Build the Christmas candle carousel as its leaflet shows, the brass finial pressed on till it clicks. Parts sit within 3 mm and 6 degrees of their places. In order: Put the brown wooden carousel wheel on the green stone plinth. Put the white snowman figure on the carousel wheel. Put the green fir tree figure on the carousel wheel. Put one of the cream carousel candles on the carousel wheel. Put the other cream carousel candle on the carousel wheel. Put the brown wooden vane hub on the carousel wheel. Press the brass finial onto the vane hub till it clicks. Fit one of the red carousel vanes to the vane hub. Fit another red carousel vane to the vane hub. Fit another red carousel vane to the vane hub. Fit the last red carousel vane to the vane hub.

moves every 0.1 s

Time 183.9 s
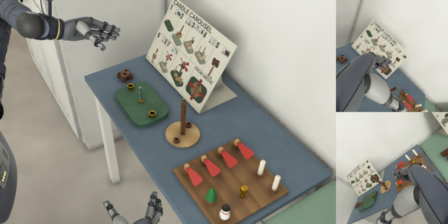C545 R479708379480520596598505520096t515488623i521606624m504606625r487607622l472604602e409747294 L459664490588537471476483404096t515512623i521394624m504394625r487393622l472396602e364669538

R500501500 L500501500
hold
L500502499499501500500
L500504497497502501500
L500506495495503503500
L501508494494504503500
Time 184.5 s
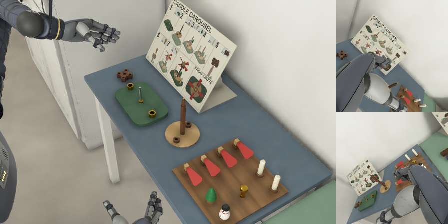C545 R479708379480520596598505520096t515488623i521606624m504606625r487607622l472604602e409747294 L459666488586538466474477406096t515512623i521394624m504394625r487393622l472396602e363670538

L501509491492506503500
L500510489489508504500e493502499
L499509486486509505500
L498507483484509504500
L498506481482510504500
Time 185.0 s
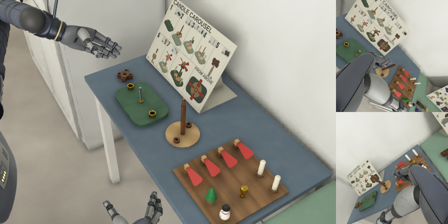C545 R479708379480520596598505520096t515488623i521606624m504606625r487607622l472604602e409747294 L458670479577533445463453420096t515512623i521394624m504394625r487393622l472396602e361673538

L497503479479512504500
L496499477476513503500e492508500
L495492476473512502500
L494484476471512501500
L494479478468512500500
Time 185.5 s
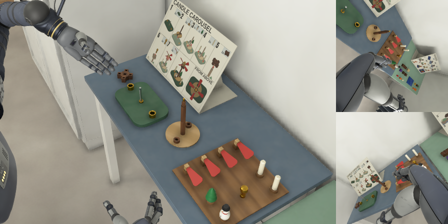C545 R479708379480520596598505520096t515488623i521606624m504606625r487607622l472604602e409747294 L455665467562507422453424455096t515512623i521394624m504394625r487393622l472396602e358678539

L495471482465512499500
L495464488462511498500
L495457496460510497500
Re502499499 L497453506457508497500e502517501
L499451517456507498500e505518501
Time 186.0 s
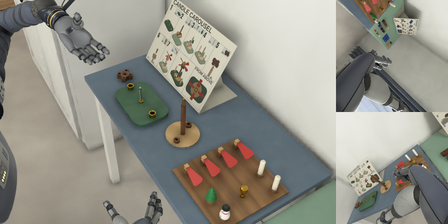C545 R479708379480520596598505520096t515488623i521606624m504606625r487607622l472604602e409747294 L452640463546445430448419529096t515512623i521394624m504394625r487393622l472396602e357686539

L502448528451506498500e507520501
L508455539451503500500e510516500
L513465548453501503500e511515500
L518474554453500505500e513514500
L523487558454499508500
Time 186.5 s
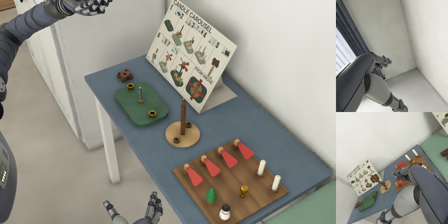C545 R479708379480520596598505520096t515488623i521606624m504606625r487607622l472604602e409747294 L460618490549413498453471583096t515512623i521394624m504394625r487393622l472396602e363696539

L529501558455499512500
L534514554457499515500e519510499
L538526546459500519500e521509499
L541539536462501522500e520505499
L541548525465501525500e520502499
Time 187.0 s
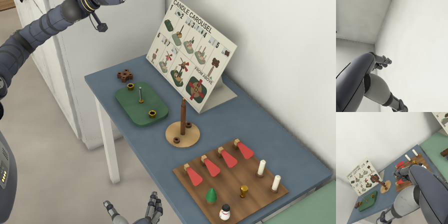C545 R479708379480520596598505520096t515488623i521606624m504606625r487607622l472604602e409747294 L479629515571449548454518587096t515512623i521394624m504394625r487393622l472396602e373703538

L538554512469503527500e522501498
L534558499472505529500e522500498
L529559488475507530500e522498498
L523556479477509530500e522496498
L517552474476509529500e523496497
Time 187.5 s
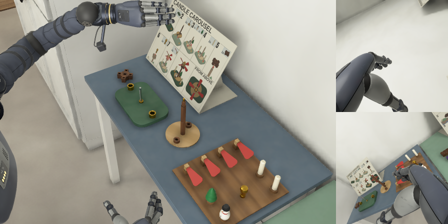C545 R479708379480520596598505520096t515488623i521606624m504606625r487607622l472604602e409747294 L497664512584526547446533578096t515512623i521394624m504394625r487393622l472396602e384704537

L512550473473509529500e522498496
L509550475468507530500e524500494
L506549476465505531500e524502493
L502545475466503532500e524503492
L498537473469502531500e522502492
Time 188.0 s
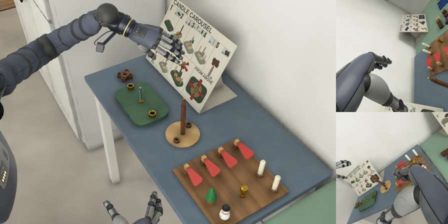C545 R479708379480520596598505520096t515488623i521606624m504606625r487607622l472604602e409747294 L499692496553584505431539561096t515512623i521394624m504394625r487393622l472396602e396704534

L494530473472502529500e521501492
L492523475476502526500e518500493
L491517477480502524500e516501493
L491512479483502521500e514499494
L492509482486502518500
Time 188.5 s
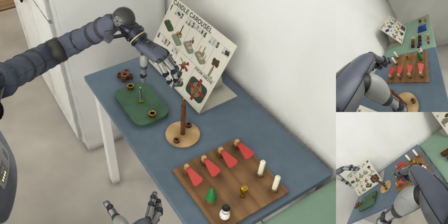C545 R479708379480520596598505520096t515488623i521606624m504606625r487607622l472604602e409747294 L493702482510594468418526551096t515512623i521394624m504394625r487393622l472396602e404706530

L493506486489502515500
L494504489491502512500
L495503492494502509500
L497502496497501506500
L498501498
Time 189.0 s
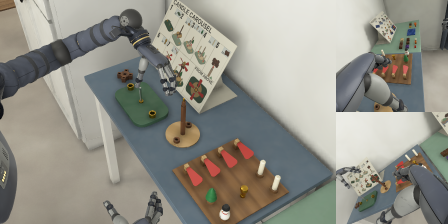C545 R479708379480520596598505520096t515488623i521606624m504606625r487607622l472604602e409747294 L490703477493590457415517551096t515512623i521394624m504394625r487393622l472396602e408706528

hold
L500501500
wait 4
L500502500
hold
hold
hold
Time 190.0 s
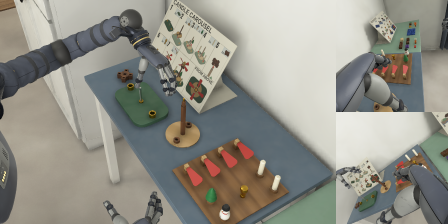C545 R479708379480520596598505520096t515488623i521606624m504606625r487607622l472604602e409747294 L490703477493590457415517551096t515512623i521394624m504394625r487393622l472396602e408706528

B501500503
B502500511
B504500522
L499501501 B507500533
R500501502 L499501502 B509500544
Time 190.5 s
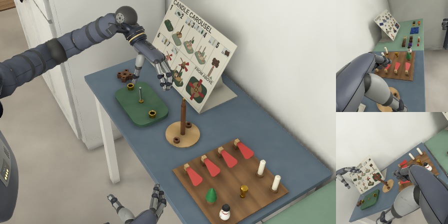C545 R481708386474520595597504525096t515488623i521606624m504606625r487607622l472604602e416747297 L486703485495590457413517546096t515512623i521394624m504394625r487393622l472396602e402706530

B511501553
B513501561
L499501501 B514501566
B515501572
B516501577
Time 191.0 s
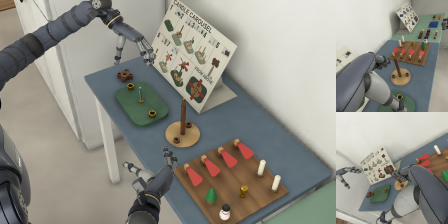C545 R487708413455520587589505545096t515488623i521606624m504606625r487607622l472604602e445747315 L472703510504590457405517527096t515512623i521394624m504394625r487393622l472396602e377706538

B516501579
R500501501 B516501580
L499501500 B516501579
B516501577
B516501573
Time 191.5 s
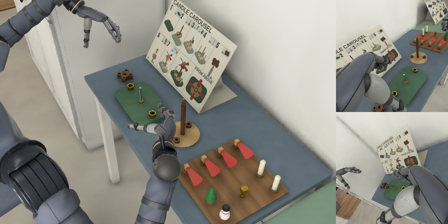C545 R485708455430520568570505571096t515488623i521606624m504606625r487607622l472604602e475747345 L440703543518590460402517495096t515512623i521394624m504394625r487393622l472396602e344706539

B514501568
B513501561
L500501499 B511501553
R500501498 L501501499 B509501544
B507501534
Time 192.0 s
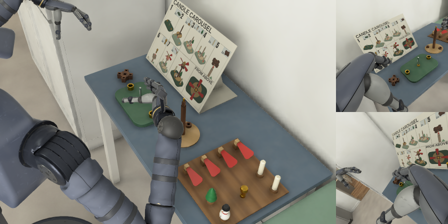C545 R476708483417520551553505585096t515488623i521606624m504606625r487607622l472604602e490747373 L413703558526590465405517474096t515512623i521394624m504394625r487393622l472396602e320706533

L501500499 B505500523
B503500512
R501501499 L502501499
hold
hold
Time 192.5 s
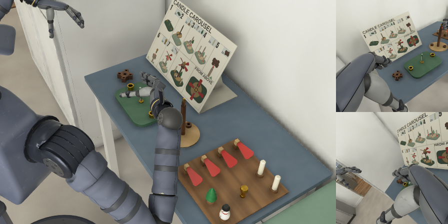C545 R474708488414520548549505587096t515488623i521606624m504606625r487607622l472604602e492747379 L407703560527590466406517470096t515512623i521394624m504394625r487393622l472396602e316706532

hold
L499501500
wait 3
Li499500500m500507500r500502500
Li497500500m500533494r500520501l501508504
Li495500500m501556473r501552487l503537506
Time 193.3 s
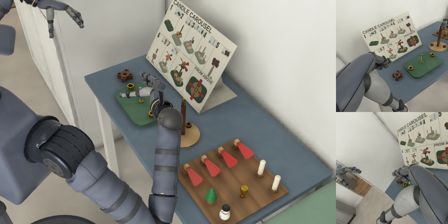C545 R474708488414520548549505587096t515488623i521606624m504606625r487607622l472604602e492747379 L407703560527590467406517470096t515512623i520394624m504405625r487398622l472397603e316706532

Li495500500m502552457r502563457l507561486
Lm502529460r502543447l506555457
Lm501509477r502515460l505527453
Lm501503491r501501486
Lm500500494r500500498l500499491
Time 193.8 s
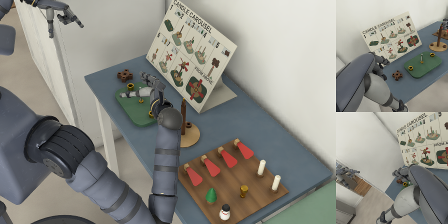C545 R474708488414520548549505587096t515488623i521606624m504606625r487607622l472604602e492747379 L407703560527590467406517470071t515512623i515395624m506457578r490460569l479461562e316706532

Lr500500498
Lm500499498r500499497l500500499
Ri499500500m500495500r500499500 Lr500500498l500500499
Ri497500500m500471496r500482501l500495503 Lr500500498
Ri495500500m501446477r501452490l503467506
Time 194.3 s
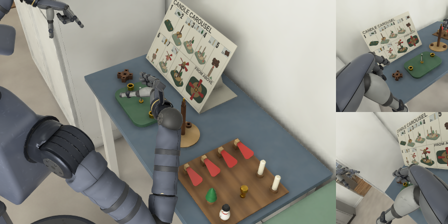C545 R474708488414520548549505587094t515488623i519606624m504588624r487596623l472601604e492747379 L407703560527590467406517470072t515512623i515395624m506456574r490460567l479461560e316706532

Ri495500500m502447460r502437461l507440489
Rm502468455r502455449l507442460
Rr502481459l502469454
Rm501498487r501497482l501494469
Rm500499496r500500496l501501491
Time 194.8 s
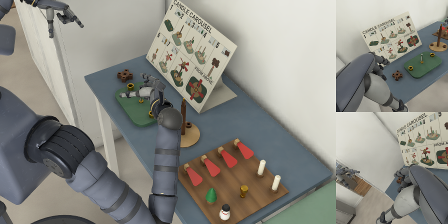C545 R474708488414520548549505587072t515488623i515605624m506544575r490539570l478539563e492747379 L407703560527590467406517470072t515512623i515395624m506456574r490460566l479461560e316706532

Rr500501495l501500496
Rr500501496
Rr500500498
Rr500500499
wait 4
R504503500499500498500t500505502i500490502
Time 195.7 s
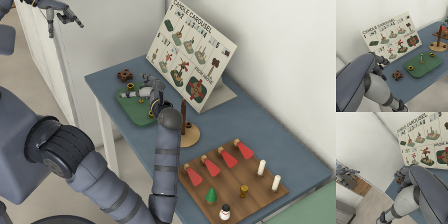C545 R474708488414520548549505587072t515488623i515605624m506543574r490540566l479539560e492747379 L407703560527590467406517470072t515512623i515395624m506456574r490460566l479461560e316706532

R510505500498500496500t500512502i500483502
R515506499497501492500t500511501i500484501
R519507499496501488500t500512500i500489500
R522507500495501485500t500509500i500489500
R524507500494502484500t500511500i500495500
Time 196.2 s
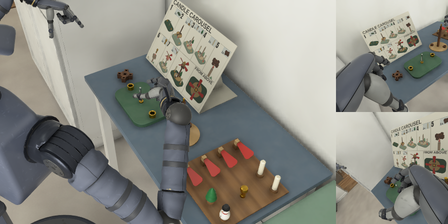C545 R484712488421540547551501586043t515505625i515583626m506543574r490540566l479539560e498741378 L407703560527590467406517470072t515512623i515395624m506456574r490460566l479461560e316706532

R524507500494502483500t500511500i500496500
R525506500494501483500t500503500i500496500
R525505500494501483500t500514499i501482498m500500498r500500498l500501498
R525505500494502483500t500499500i500499500m501500500r500499500l500501500
R525504500494502483500t501516498i501488498m500500499r500500499l500500499
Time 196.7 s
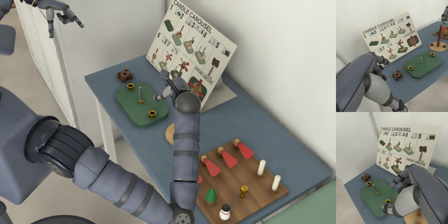C545 R497716487437565543553495585025t515517624i516571625m506543573r490540565l479539559e507730378 L407703560527590467406517470072t515512623i515395624m506456574r490460566l479461560e316706532

R525504500494502483500t500497500i499509501m500500501r500500501l500500501
R525504500494502483500
R524504500494502483500
R522504500495501485500i500503500
R519505500496501487500
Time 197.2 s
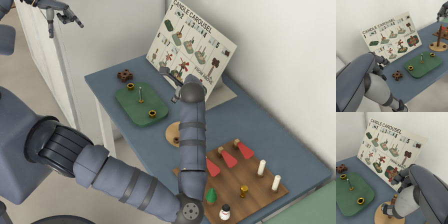C545 R511718487461585536553489584031t515515624i515579626m506543574r490540566l478539560e512721378 L407703560527590467406517470072t515512623i515395624m506456574r490460566l479461560e316706532

R515505500497501491500
R511505500499501495500
R506504500
R502502499500500499500
hold
hold
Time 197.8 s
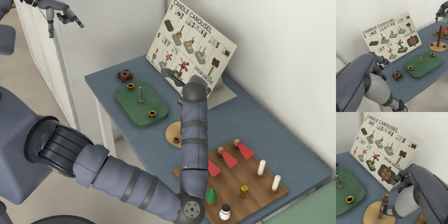C545 R516720487470589534552486584032t515515624i515579626m506543574r490540566l478539560e513719378 L407703560527590467406517470072t515512623i515395624m506456574r490460566l479461560e316706532

hold
hold
R500502500
hold
R499502500
hold
hold
R500501500
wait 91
R501505502t500506500i500495500
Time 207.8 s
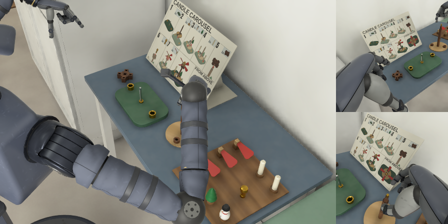C545 R516720487470589534552486584032t515515624i515579626m506543574r490540566l478539560e513719378 L407703560527590467406517470072t515512623i515395624m506456574r490460566l479461560e316706532

R501510504
R501516504i500494500
R500521501t500504500i500494500
R500523500t500504500i500494500
R500522500t500504500i500494500
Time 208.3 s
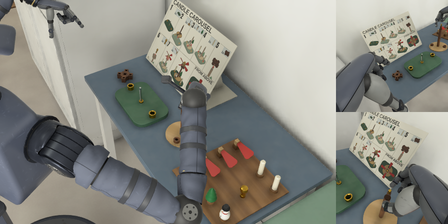C545 R516727488470589533552486584022t515521624i515572626m506543574r490540566l478539560e511722378 L407703560527590466406517470072t515512623i515395624m506456574r490460566l479461560e316706532

R500519500t500504500i500493500
R499515500t500504500i500493500
R500508499t500505500i500493500
R500503499t500505500i501493500
Rt500505500i501493500
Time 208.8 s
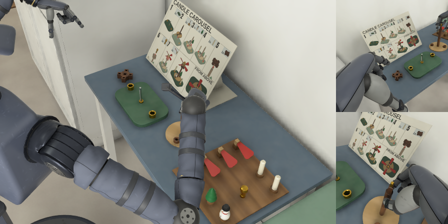C545 R516734488470589534552486584009t515528625i516561626m506543574r490540566l478539560e510725376 L407703560527590467406517470072t515512623i515395624m506456574r490460566l479461560e316706532

Rt500505500i501493500
Rt500502499i501495498
Rt500507498i501491497m500500499r500500498l501500499
Rt501512496i502487495m500500497r500500497l501500497
Rt501514496i502487495
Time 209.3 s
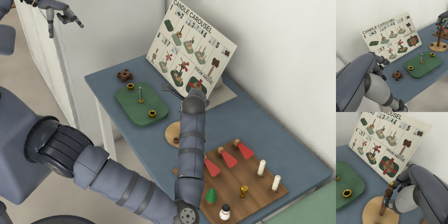C545 R516734488470589533552486584006t515530624i516558626m506544573r490540565l479539558e510725376 L407703560527590467406517470072t515512623i515395624m506456574r490460566l479461560e316706532

Rt501515496i502486495m500500497r500500497
Rm500500497r500500497l500500498
Rm500500497l500500498
Rt501514496m500500497r500500497l500501498
Rm500500497r500500497l501501498
hold
R500500500m500500497r500501498l500501498
R500495500
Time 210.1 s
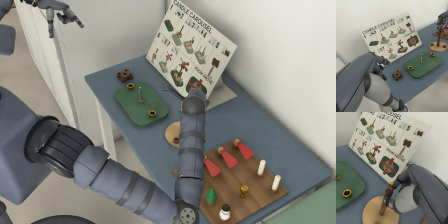C545 R516734488470589534552486584006t515530624i516558626m506544566r490540559l479541553e510725376 L407703560527590467406517470072t515512623i515395624m506456574r490460566l479461560e316706532

R500487500
R497474503500503500500m500501498r500501498l500501498
R492463506500507500500
R483460514500509500500
R474463523500511500500r499502499
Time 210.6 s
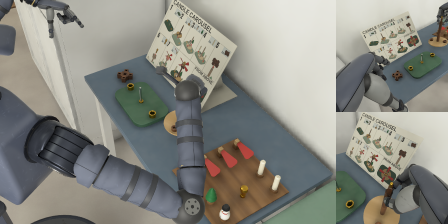C545 R513719491473589536559486579006t515530624i516558626m507545563r490541556l478542551e514721384 L408703560527590467406517470072t515512623i515395624m506456574r490460566l479461560e316706532

R468470530500512500500
R465477534500511500500
R462482535500511500500
R460485536500512500500
R459488536500512500500
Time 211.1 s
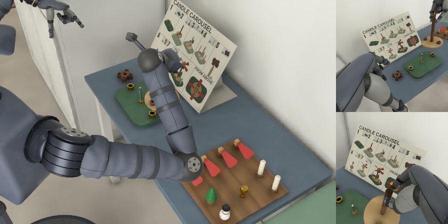C545 R495707510481589541575486564006t515530624i516558626m507545563r490543556l478542551e513720418 L408703560527590467406517470072t515512623i515395624m506456574r490460566l479461560e316706532

R460490537500511500500
R463495534500510500500
R467500530500509500500
R478506520500506500500
R489509510
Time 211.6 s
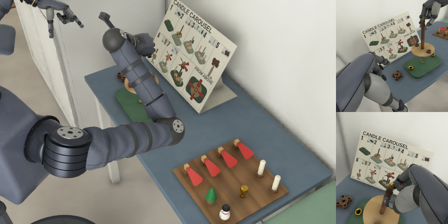C545 R477705527489589543585487551006t515530624i516558626m507545563r490543556l478542551e502717445 L407703561527590467406517470072t515512623i515395624m506456574r490460566l479461560e316706532

R497508503501501500500
hold
R500502499
hold
hold
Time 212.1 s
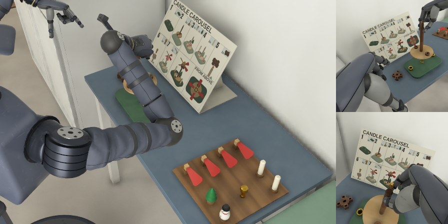C545 R476707527489589544586486550006t515530624i516558626m507545563r490543556l478542551e501718445 L407703560527590466406517470072t515512623i515395624m506456574r490460566l479461560e316706532

hold
hold
hold
hold
hold
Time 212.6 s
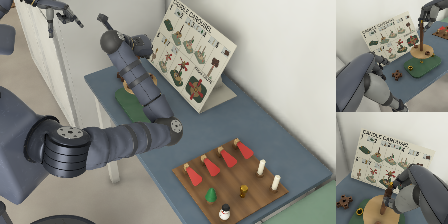C545 R476706527489589544586486550006t515530624i516558626m507545563r490543556l478542551e501718445 L407703560527590466406517470072t515512623i515395624m506456574r490460566l479461560e316706532

hold
hold
hold
hold
hold
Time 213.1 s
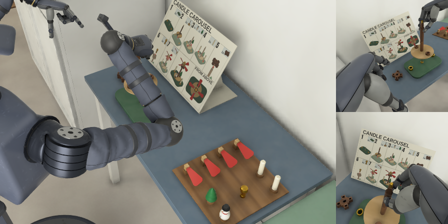C545 R476706527489589544586486550006t515530624i516558626m507545563r490543556l478542551e501718445 L407703560527590466406517470072t515512623i515395624m506456574r490460566l479461560e316706532

R500504500499501501500
R501508500499502502500
R501510500
R501510500500501501500t503514496
R501509499
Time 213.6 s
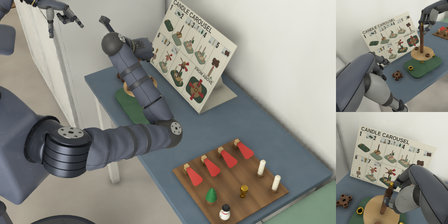C545 R477709527488589543587488548006t515530624i516558626m507545563r490543556l478542551e501720444 L407703560527590466406517470072t515512623i515395624m506456574r490460566l479461560e316706532

R500509499
R500512500
R500517500
R500521500
R500523500
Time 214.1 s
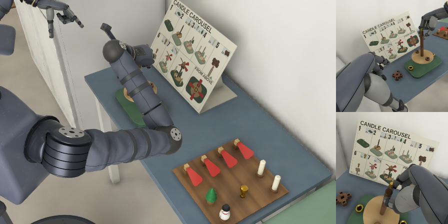C545 R477716527488589543587489548006t516530624i516558626m507545563r490543556l478542551e501725441 L407703560527590466406517470072t515512623i515395624m506456574r490460566l479461560e316706532

R500523499
R500522499e501507492
R500520500e501505493
R500516500e500504495
R500509500
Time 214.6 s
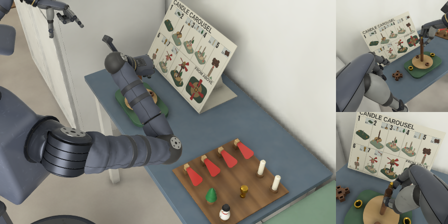C545 R477727527488589543587489548006t516530624i516558626m507545563r490543556l478542551e500730436 L407703560527590466406517470072t515512623i515395624m506456574r490460566l479461560e316706532

hold
hold
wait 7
Rt500514496
hold
hold
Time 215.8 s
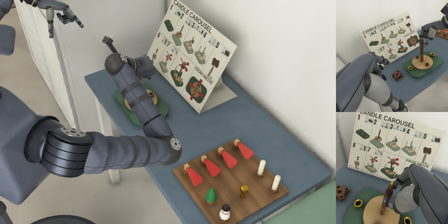C545 R477728527488589543587489548006t515530624i516558626m507545563r490543556l478542551e500730436 L407703560527590467406517470072t515512623i515395624m506456574r490460566l479461560e316706532

hold
hold
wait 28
Re495504503
Re487513504
Re481518505
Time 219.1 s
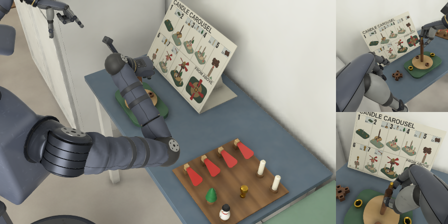C545 R477728527488589543587489548006t515530624i516558626m507545563r490543556l478542551e498733437 L407703560527590467406517470072t515512623i515395624m506456574r490460566l479461560e316706532

Re482516505
R500501500500501500500t502514496
hold
R501501500
hold
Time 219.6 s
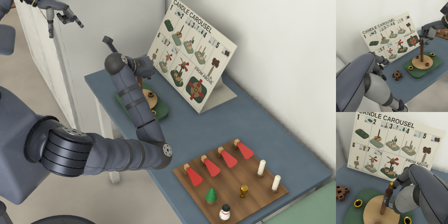C545 R477728527488589543587489547006t515530624i516558626m507545563r490543556l478542551e493737438 L407703560527590466406517470072t515512623i515395624m506456574r490460566l479461560e316706532

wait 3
Rt502512497i502489496
Rt501505499i501495499
Rt500499500i500501500
Rt500498500i500502500
R500495500t500497500i500503500
